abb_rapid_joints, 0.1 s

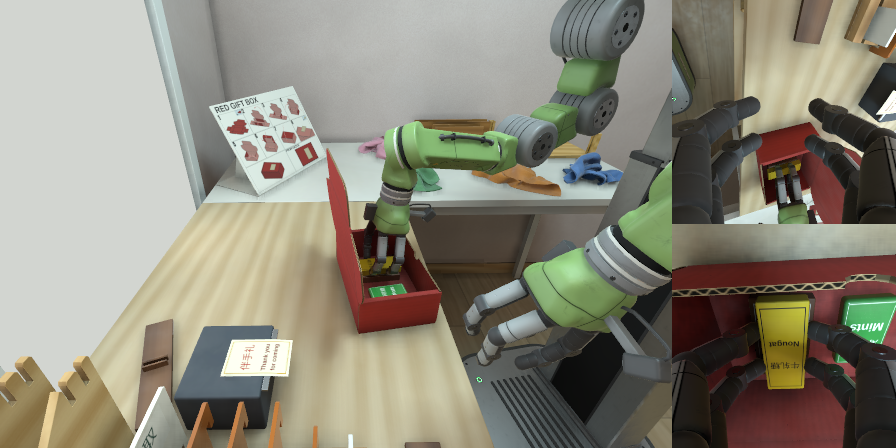R joints -15 -17 78 41 35 -115 -35, 529 -87 817, 16 0 -99, 3 100 0, 35, tips 18 -25 146, 18 26 146, -18 26 146, -18 -25 146. L joints 18 -23 64 88 84 -149 -128, 480 235 928, 34 -26 -90, 94 0 35, 40, tips 18 28 147, 18 -28 147, -18 -28 147, -18 28 146. Torso joints 660. Base. Camera 718 470 1258, -15 -85 -51, -98 18 -1
T_ROB_R: MoveAbsJ [-15.3,-16.6,78.0,41.0,35.4,-114.6,-35.4], vmax, fine, tool0;
T_ROB_R: g_MoveTo 34.8;
T_ROB_R: Set_thumb [18.4,-25.3,146.4];
T_ROB_R: Set_index [18.4,25.5,146.2];
T_ROB_R: Set_middle [-18.4,26.0,146.5];
T_ROB_R: Set_ring [-18.4,-24.9,146.5];
T_ROB_L: MoveAbsJ [18.2,-23.1,64.5,88.3,83.9,-149.1,-127.6], vmax, fine, tool0;
T_ROB_L: g_MoveTo 40.3;
T_ROB_L: Set_thumb [18.0,28.1,146.9];
T_ROB_L: Set_index [18.4,-28.2,146.8];
T_ROB_L: Set_middle [-18.4,-28.2,146.8];
T_ROB_L: Set_ring [-18.4,27.7,146.5];
Set_torso [659.7];
Set_base [0.0,0.0,0.0];

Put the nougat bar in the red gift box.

T_ROB_R: MoveAbsJ [-15.3,-16.7,77.9,41.1,35.2,-114.4,-35.4], vmax, fine, tool0;
T_ROB_R: g_MoveTo 38.6;
T_ROB_R: Set_thumb [18.4,-27.5,146.2];
T_ROB_R: Set_index [18.4,27.8,146.0];
T_ROB_R: Set_middle [-18.4,28.3,146.3];
T_ROB_R: Set_ring [-18.4,-27.3,146.6];
T_ROB_L: MoveAbsJ [18.2,-23.1,64.5,88.2,83.9,-149.1,-127.6], vmax, fine, tool0;
T_ROB_L: Set_index [18.4,-27.7,147.1];
T_ROB_L: Set_middle [-18.4,-28.3,147.1];
T_ROB_L: Set_ring [-18.4,28.4,146.7];
Set_base [0.1,-0.1,0.0];
